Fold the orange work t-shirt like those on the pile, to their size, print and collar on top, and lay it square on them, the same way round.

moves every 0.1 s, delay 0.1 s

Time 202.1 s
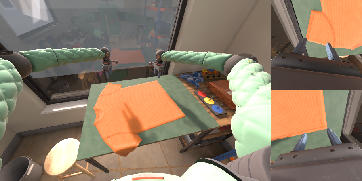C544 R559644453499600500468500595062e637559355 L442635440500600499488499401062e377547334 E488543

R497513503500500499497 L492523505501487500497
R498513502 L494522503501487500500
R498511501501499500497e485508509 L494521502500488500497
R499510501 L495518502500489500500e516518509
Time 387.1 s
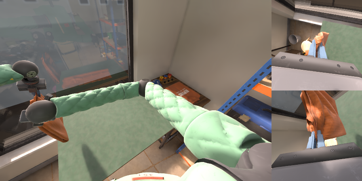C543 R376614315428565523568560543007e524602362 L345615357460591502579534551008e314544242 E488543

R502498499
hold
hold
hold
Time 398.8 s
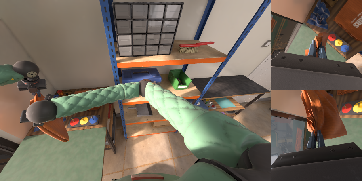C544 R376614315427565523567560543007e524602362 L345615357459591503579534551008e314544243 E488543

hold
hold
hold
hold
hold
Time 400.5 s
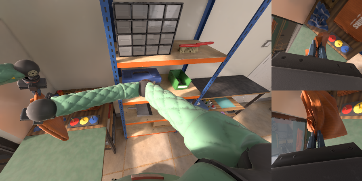C543 R374614318427564524568561542007e524602362 L344614360458591502580535549008e315544245 E488543

R489495517499502502500 L494494521499503502500
R488494518499503502500e493497499 L493493523499504502500
R487494520499503502500e492495499 L492493525499503502500
R485494522499503502500 L491494527499503502500
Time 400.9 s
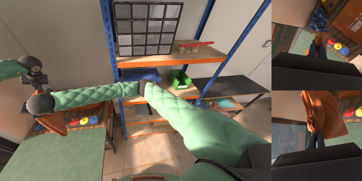C544 R369612326427563526567563539007e523602361 L340613369456590502580538546008e316542251 E488543

R484495526499504502500 L491494529499504503500e510495532
R484495528499504502500 L491495531499504503500e511496533
R482495529499504503500 L490494534499504503500e513495536
R482496530499504503500 L490496535499504503500
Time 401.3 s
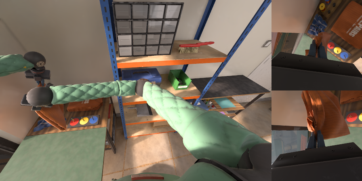C544 R361611337426562528568565534007e520600361 L336612382454589503581541542008e320540261 E488543

R481496532499504503500 L489496537499505503500
R481497533499505503500e486497495 L489497538499505503500
R481498534499505503500 L489497539499505504500
R481498535499505503500 L490498539499505504500
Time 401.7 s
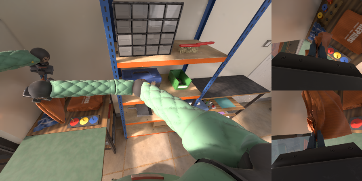C544 R353611351426559532567568529007e516600359 L331611398451587504582545536008e325539273 E488543

R481499535499505504500 L490499539499505504500
R482499534499505504500e483499492 L490499538499505504500
R483501534499505504500e482498492 L491500537499505504500
R484501534499505504500e481498491 L492501536499505504500
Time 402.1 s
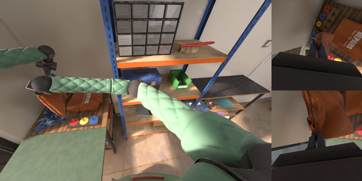C544 R344611366425556535565572524007e511599357 L326612415446584505581550530008e332539287 E488543

R485503532499505504500 L493502535499505504500
R485502529499504504500 L493502533499505504500
R486504527499504504500 L494504530499505503500e528512537
R488505527499505504500 L494504528499505503500
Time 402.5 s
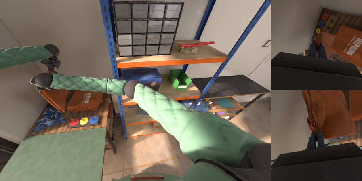C544 R337613380425553539563576518007e505599354 L322614430443582507581554523008e340541299 E488543

R489505523499505504500 L496504526500505504500
R490505521499504504500 L497504523500505504500
R491505518500504504500e479497488 L498505520499504504500
R492505515500504503500e480490491 L499505517499504503500
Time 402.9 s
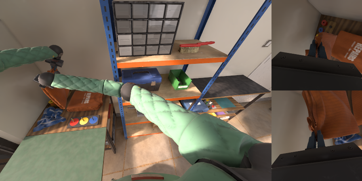C544 R331616390424550543560579513006e500600350 L319617441440579510579558518007e348543308 E488543

R494505513500504503500e481485494 L500505515500504503500
R495505511499504503500e481490492 L500505512500503503500
R495506509499503503500 L500505510499503503500
R496505507500503503500 L501505509499503502500
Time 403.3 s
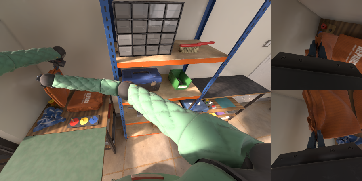C544 R328619396425547547557582510006e496596349 L318620447437577512578561514007e353546314 E488543

R498504506500503502500e483497488 L501504507500503502500
R498504504500502502500e483493491 L502503504500503502500
R498503502499502502500e484492491 L503503503500502502500
R500503501e485493492 L503503502500502502500
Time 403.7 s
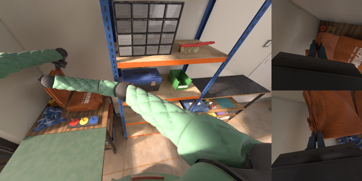C544 R326622399425545549555583508006e493596347 L318623451436575514577563511007e356548317 E488543

R500500500500501501500e486493492
hold
hold
L502497498499500500500
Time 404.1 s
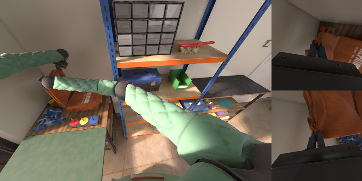C544 R325623400425544550554584507006e492595347 L318624451435574515576564510007e357549318 E488543

hold
hold
hold
hold
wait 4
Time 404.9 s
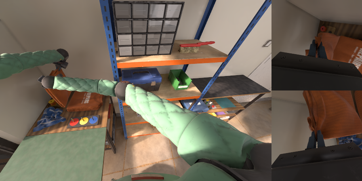C544 R325623400425544550554584507006e492595347 L319624451435575514576564510007e357549318 E488543

E503500
E520497
E549493
E581489
E601487
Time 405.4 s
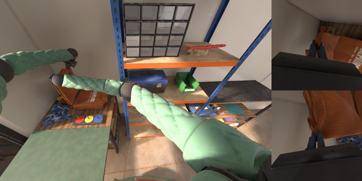C543 R345624418431544558555584501006e505595347 L343624470437575521577564501007e368549333 E494542

E600487
E577490
R501498497
hold
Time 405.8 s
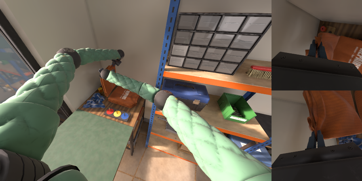C540 R428625463458544579551584481006e550596338 L446625512450575543572564472007e417550377 E517539

hold
hold
hold
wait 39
R498504500 L498503500
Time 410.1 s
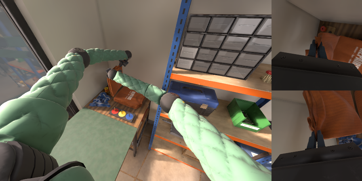C540 R438625466461544581550584478006e554597336 L458625514452575545570564469007e424551380 E519539

R496509502 L496508503
R496512503 L495511503
R497511502 L496510503
R498511500500499501500 L498510501
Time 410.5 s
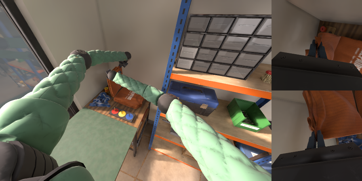C540 R436629468461544581550584478006e551598335 L456630516452575545570564469007e425553380 E519539

R500510499 L500509499
R503510498 L501508498
R503509497500500499500 L502507498500499500500
R505509497499500497500 L505507497
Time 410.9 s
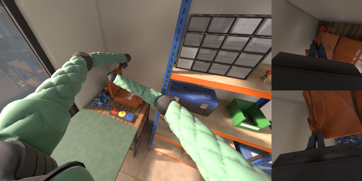C540 R436634469460544581550584479006e549600334 L456635517452575545570564470007e427556381 E519539

R508508495498500496500 L509507496500500499500
R513507493497500495500 L512507494499500498500
R517506492497500494500e500492502 L516506492499500498500
R519505491497500494500 L520505490499500498500
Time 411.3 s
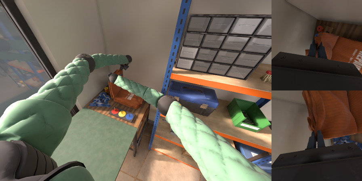C540 R440638468463549579555580477006e551600334 L460639516453576544572562470007e429559381 E519539

R521505490497500494500 L521504490499500498500
R520505489497500493500 L521504490499501497500
R520505490497500493500 L521504490499501497500
R519505491497500493500 L519504491498500497500
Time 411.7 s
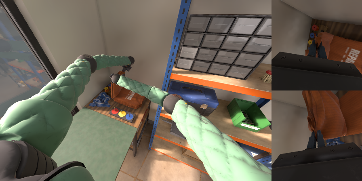C540 R448641464468555578563573474006e558599335 L468642513456578544574559469007e431560381 E519539

R520506491496500492500 L520505490498500497500
R521507491496500492500e501493502 L520507490499500497500
R519508491497500493500 L519507491499501498500
R518509491497500493500 L519508491499501498500
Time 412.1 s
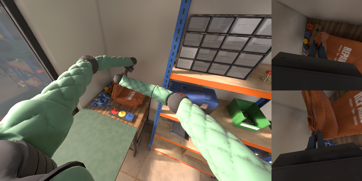C540 R456645461474561575570565471006e565597336 L476645510459581542577555468007e433562382 E519539

R518510491497500493500 L519508491499500497500
R517510492497500494500 L518509492499500497500
R517511492497500494500 L517510492498501498500
R516511493497500494500 L515512492499501498500
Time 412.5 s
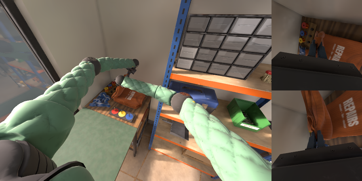C540 R463650459480566572576557468006e570596336 L483650507462583540579552467007e436564382 E519539

R515512493497500494500 L514512492499500498500
R514513493497500494500 L515513492499500498500
R513512493498500494500 L515511493499500498500
R509507495 L509506495
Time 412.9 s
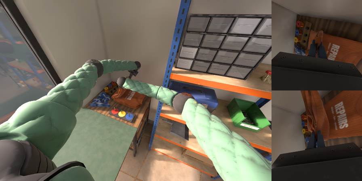C540 R469656457486571569580549466006e572597336 L489657505465585539580549466007e439568382 E519539

L503500497
hold
hold
R501498498
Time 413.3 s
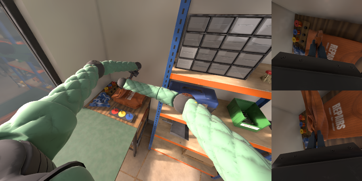C540 R470657456487571569581547466006e573597336 L490658504465585539581548466007e441569382 E519539

hold
R502498498
hold
hold
R501497498
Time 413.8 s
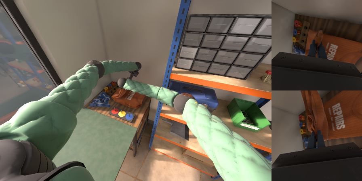C540 R470657456487571569581547466006e573597336 L490658505465585539581548466007e441569382 E519539

hold
R502499497499500499500 L502498497
R507505496499500497500 L507504495500500499500
R512510494498500495500e492501500 L512510493499501498500
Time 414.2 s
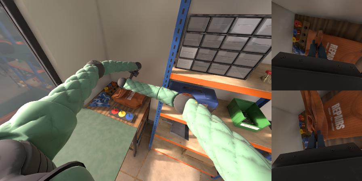C540 R471658456488572569582547466006e573597336 L491658504465585539581548466007e441569382 E519539

R516514493498500494500e493502500 L516513493499501497500
R516513493498500494500e493503499 L517512493
R516514492497500494500 L517513492499500498500
R515514492497500494500 L516514491499500498500
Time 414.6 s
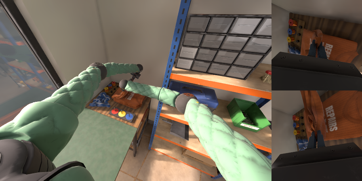C540 R477664454494574567585539465006e575597336 L497665502468587538582545465007e444572381 E519539

R515514492497500494500 L515513492499500497500
R515513492497500494500 L516512492499500497500
R516513493498500494500 L516512492499500497500
R516513493498500494500 L516513491499501498500
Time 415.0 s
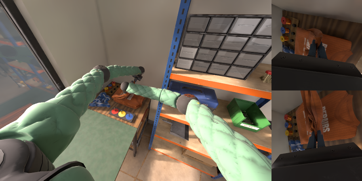C540 R483671451500577564588530463006e577598335 L503671500471589536584542465007e448577381 E519539

R515513493497500494500 L514512492499501498500
R514513493497500494500 L515511493499500498500
R514513493498500494500 L514511493499500498500
R514513493498501495500 L513512493499500498500
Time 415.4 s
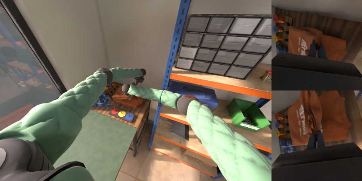C540 R489677449506579561590522463006e578599335 L509678498474590535585539464007e453581380 E519539

R512512494498501496500 L512511493500501498500
R511513494498500495500 L513511493500501498500
R511512495498500495500 L510510493499500498500
R511512494498500496500 L510511493499500498500
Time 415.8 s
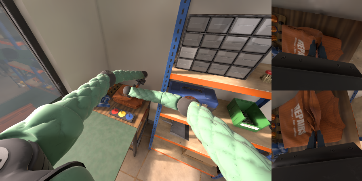C540 R494683447512580559591514462006e579601334 L514684496476591535586536464007e457585379 E519539

R511512495499500496500 L511511494
R510511495499500496500 L511509494500500498500
R506506496 L507504494
L501499496
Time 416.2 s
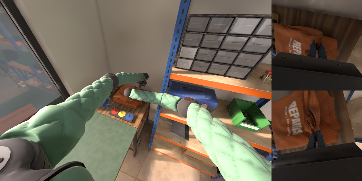C540 R498689446516580557592509461006e579603333 L518689494478592534587534464007e462589378 E519539

hold
hold
hold
hold
hold
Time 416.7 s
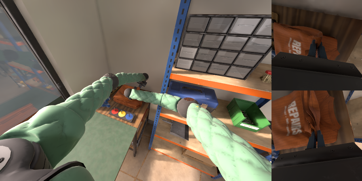C540 R498689446516580557592509461006e579603333 L518690494478592534587534464007e462589378 E519539

hold
hold
hold
R503498497 L503496497
R505498496 L506497496
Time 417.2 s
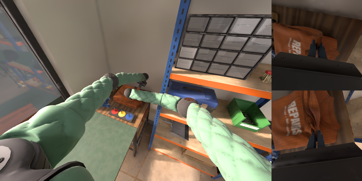C540 R498689446516580557592509461006e579603333 L518690494478592534587534464007e462589378 E519539

R508498495501500500500 L509497495
R509498494502500500500 L510497494
R511499494502500500500e502502499 L510496494
R510499494 L509497494
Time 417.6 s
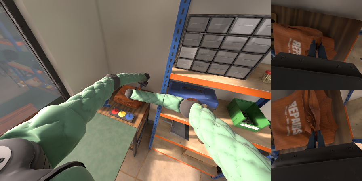C540 R501689444516579559592510461006e582603333 L521690493478592534587534464007e464590377 E519539

R507498495501500500500 L508497495
R506499495 L506497495
R504499496501500499500 L504496496
hold
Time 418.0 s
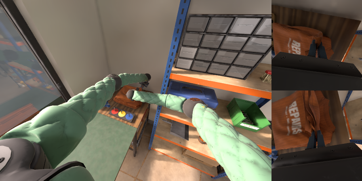C540 R504689443516579560592511462006e586603332 L524690493478592534587534464007e466590377 E519539

hold
hold
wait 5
R500499499 L500497497
R500505499e490511500 L500503497e531519491
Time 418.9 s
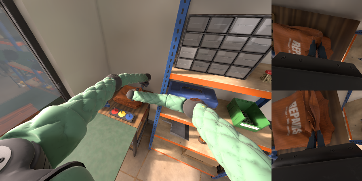C540 R504689443516578560592510462006e587603332 L524690493478592534587534464007e467590377 E519539

R501513498e491519500 L501512496e531527491
R501520498e491525500 L501518497e531535490
R501522499e490526500 L500520497e531537490
R500521499e490525500 L499520497e530536490
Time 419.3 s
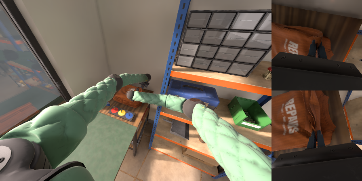C540 R504690443516578560592510462006e586602332 L525691493478592534587534464007e468589377 E519539

R500514498e492521501 L499512497e524531493
R500506498e494515501 Le521523493
Re493509500 L499499496
hold
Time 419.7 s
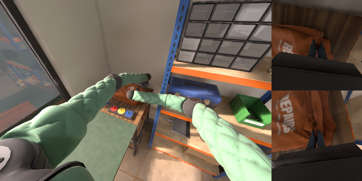C540 R504688444516578561592511462006e586603333 L524689493478591534587534464007e467589377 E519539

hold
hold
hold
L499499497
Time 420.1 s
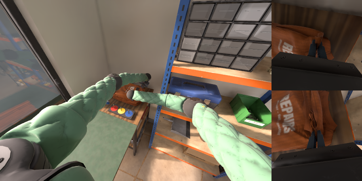C540 R504688444516578561592510462006e586602333 L525689493478592534587534464007e467589378 E519539

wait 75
R500501497
hold
hold
hold
hold
hold
hold
hold
hold
hold
hold
hold
hold
hold
hold
hold
hold
hold
hold
hold
hold
hold
hold
hold
hold
R501501497499500501511 L500499497500500500510
R502501497499500501518 L501499496500500500517
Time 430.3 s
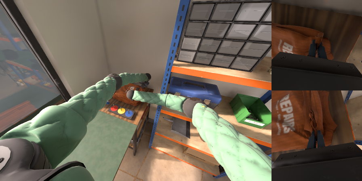C540 R504688444516578561592510462006e586602333 L525689493478592534587534464007e467589378 E519539

R503501496499500499500 L502499495
R504501496498500498500 L504498495499500499500
R505499496498500497500 L505496495499500498500
R507499495497500496500 L506496494499500498500
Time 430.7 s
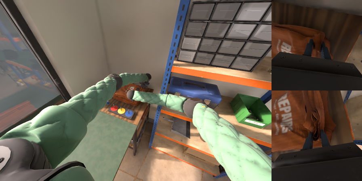C540 R505689443517578560592509462024e587602333 L525690493479592533587533464024e468590377 E519539

R509499494497500495500 L508496493499500497500
R511499494498500495500 L511497492499500497500
R514500493498500493500 L513497491499500496500
R515500492498500492500 L516498491498500496500
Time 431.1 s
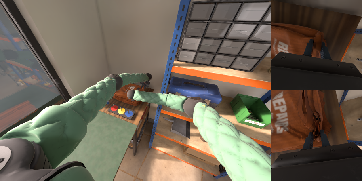C540 R508689441522579557592502461024e588601333 L529690491482593531588529463025e468590377 E519539

R517499491498500492500 L516498491498500495500
R518500491498500492500 L517498490498501495500
R518500491498500492500 L517497490498500495500
R516500492498500492500 L517497490498500495500
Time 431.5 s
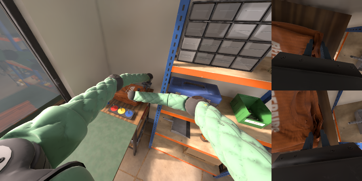C540 R515690438531578555592491462024e589599333 L535690488488595529590522462025e469591377 E519539

R516500492497500492500 L515497491499500495500
R514499492497500492500 L514496492499500495500
R512496493497500493500 L513495492498500495500
R511494493497500493500 L513492492498500495500
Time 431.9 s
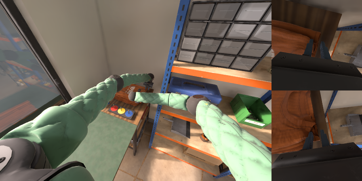C540 R521690436539576552590479463024e590598334 L542690486495596526591515462024e470591376 E519539

R509491494498500494500 L510489493498500496500
R506489495499500496500 L508487494499500496500
R504491497499500497500 L503490496
hold
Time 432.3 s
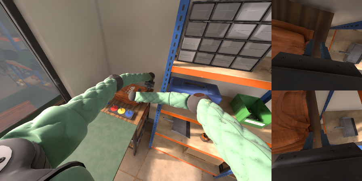C540 R524687434545574550588470464024e591595334 L546688484501597523592508462024e468590377 E519539

hold
hold
hold
hold
hold
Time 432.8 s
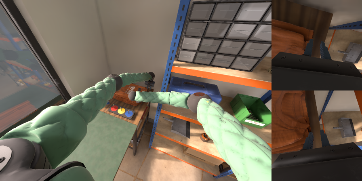C540 R525687434546573550588469464024e591595334 L546687484502597523592507462024e468590377 E519539

R498489498e493497502 L499487498
R495479499 L497477499
R492471500 L495469500500500500500
R490469501 L493468499
